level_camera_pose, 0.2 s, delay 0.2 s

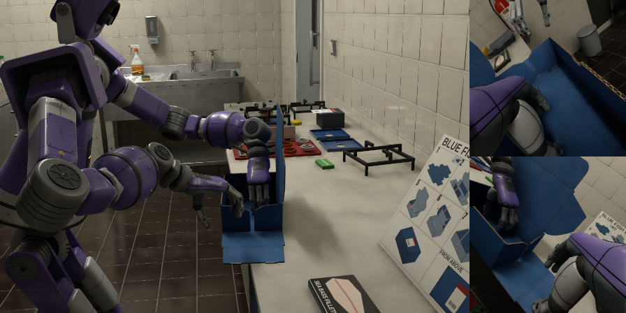R -53 471 1111, 25 96 9, 90 -27 36, 55, tips 15 12 124, 21 81 125, 4 82 125, -12 82 122. L 37 543 1352, 0 100 -1, 1 1 100, 56, tips 15 -11 124, 21 -82 125, 4 -82 125, -13 -83 121. Base. Camera 1420, -1 28 96, 100 4 0
R487618528525596509590473536055t500500500i500500500m500500500r500500500 L509636588500600499501501600056t500500500i500500500m500500500r500500500 B500500500

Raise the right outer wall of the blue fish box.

R485620528530595511589468534055i500499500 L509637588500600500501500600054t498498501i500501501m500500501
